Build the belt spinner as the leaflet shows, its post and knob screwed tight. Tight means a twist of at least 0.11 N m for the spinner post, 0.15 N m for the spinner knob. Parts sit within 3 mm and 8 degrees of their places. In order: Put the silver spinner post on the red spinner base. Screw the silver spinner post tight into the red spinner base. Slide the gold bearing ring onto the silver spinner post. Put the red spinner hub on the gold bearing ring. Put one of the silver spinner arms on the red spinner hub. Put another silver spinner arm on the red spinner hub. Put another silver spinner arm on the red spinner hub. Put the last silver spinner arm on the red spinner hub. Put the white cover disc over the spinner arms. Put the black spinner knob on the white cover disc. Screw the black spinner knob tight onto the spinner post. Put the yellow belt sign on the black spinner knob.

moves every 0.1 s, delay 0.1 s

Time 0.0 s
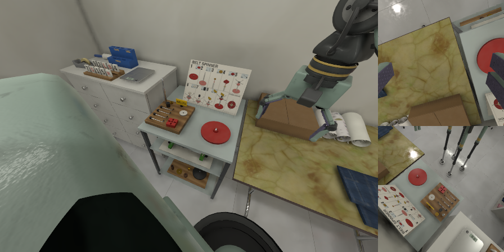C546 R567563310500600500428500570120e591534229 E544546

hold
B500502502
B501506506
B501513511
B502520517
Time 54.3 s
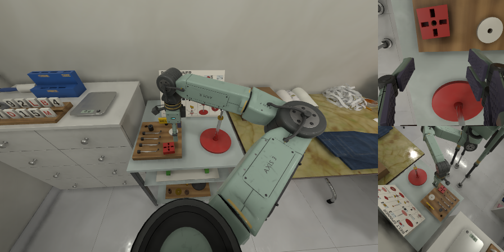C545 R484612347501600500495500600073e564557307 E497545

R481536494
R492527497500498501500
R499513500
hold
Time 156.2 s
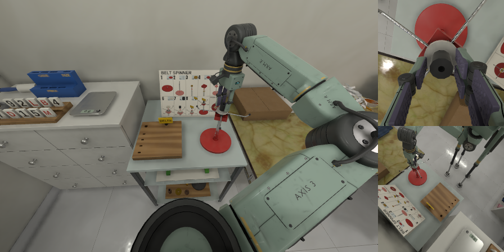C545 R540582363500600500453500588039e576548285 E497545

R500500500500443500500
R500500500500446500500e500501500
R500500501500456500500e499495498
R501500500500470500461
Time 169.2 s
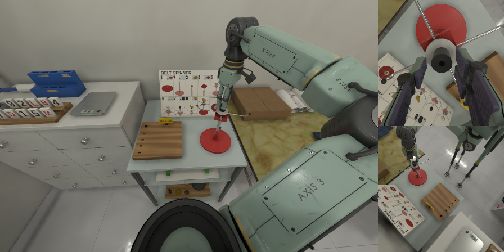C545 R540578364500600500435500424040e572535281 E497545

R465494513500494500500
R454502517500491500486
R447509519500488500500
R443513520500486500500
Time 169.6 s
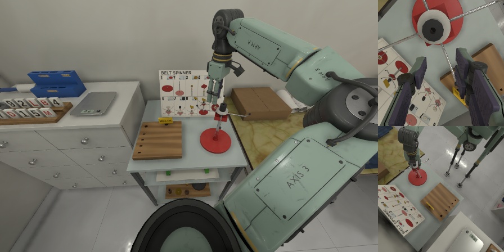C545 R527575368500600500442500419039e566534290 E497545

R442517521500484500500
R441520521501482500500
R445523520501481500500
R445526520500481501500
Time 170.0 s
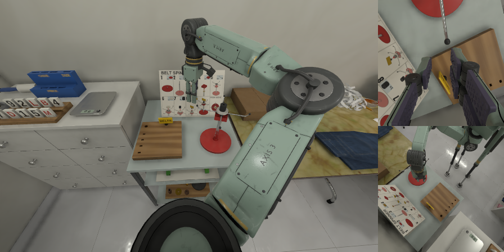C546 R503582377500600499461500408026e555537305 E497545

R447529520500482501500e469520533
R449533518501483500500e468522531
R452538517501484500500
R457542516501486500500
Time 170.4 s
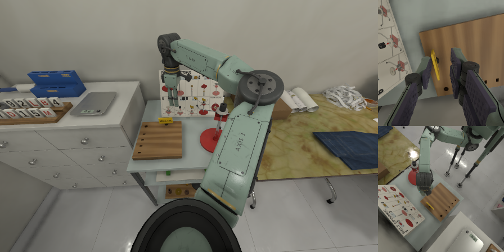C545 R481593385500600499487499401026e541544319 E497545

R467544513501489501500
R478544508501492501500
R490536504
R497526502501498500500
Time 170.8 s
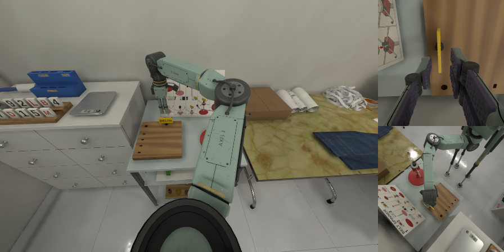C545 R466611390500600499504499400026e531554327 E497545

R501512501
hold
hold
hold
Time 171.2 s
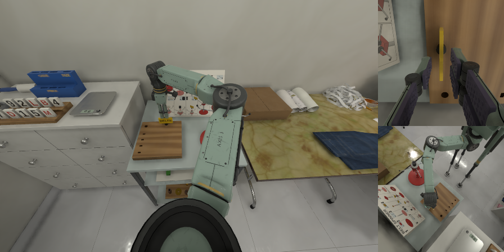C545 R466618390500600500505500400026e531557328 E497545

R500507499
R500514499
R500518500
R500517500
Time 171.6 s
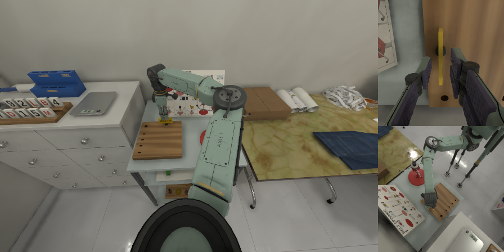C545 R466621390500600500505500400026e532558328 E497545

R500517500
R500515500
R500509500
hold
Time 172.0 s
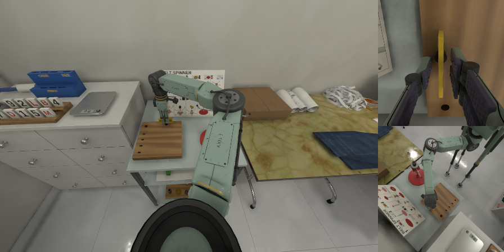C546 R466628390500600500505500400026e532561329 E497545

hold
R500499500500499500474
hold
hold
hold
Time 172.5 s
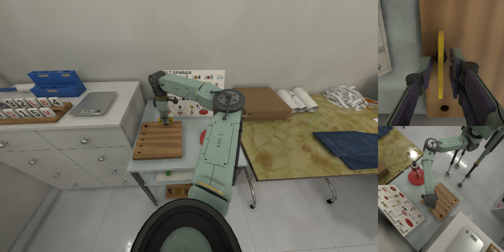C545 R466628390500600500506500400022e532562329 E497545

hold
hold
hold
hold
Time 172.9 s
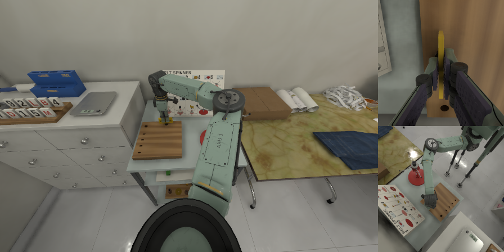C545 R466628390500600500506500400006e532562329 E497545

hold
hold
R500495500
R500490500
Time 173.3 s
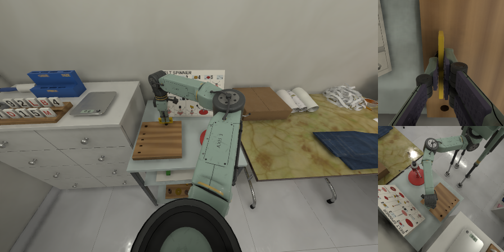C545 R466628390500600500506500400005e532562329 E497545

R500483500
R502476500500501500500
R508462498500502500500
R516449495500503500500
